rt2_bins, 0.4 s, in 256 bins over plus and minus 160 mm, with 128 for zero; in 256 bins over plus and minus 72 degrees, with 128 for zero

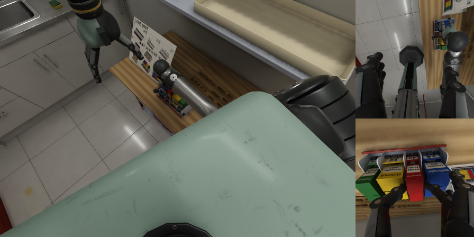R 556 -257 132, 10 -23 -97, 97 25 4, 34, tips 0 -26 145, 23 78 145, 0 26 147, -23 78 145. L 484 -39 503, 0 0 -100, 0 -100 0, 126, tips 0 76 145, 23 -74 147, 0 -74 147, -23 -74 147. Base. Head -31 66. Camera 107 -32 818, 35 -21 -91, -52 -86 0

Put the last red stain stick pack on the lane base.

0 128 128 133 128 128 128 170 128 123 128 128 138 122 128 132 128 128 139 121 128 128 128 128 128 128 0 128 128 128 128 128 128 128 128 128 128 128 128 128 128 128 128 128
